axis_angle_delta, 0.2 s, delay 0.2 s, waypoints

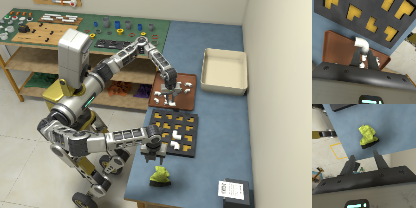R 533 -110 184, 0 0 -100, 97 26 0, 55. L 406 361 90, 1 1 -100, -88 -48 -1, 21. Base. Camera 855 -704 1292, -31 61 -73, 90 44 -2

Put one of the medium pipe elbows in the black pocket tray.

right position: 0.1 0.1 -0.1; rotation: -0.94 -0.11 -0.34 0.2
left position: -5.4 -7.6 -1.0; rotation: -0.02 0.05 -1.00 10.8; gripper: 0.0
base: 0.0 0.0 0.0
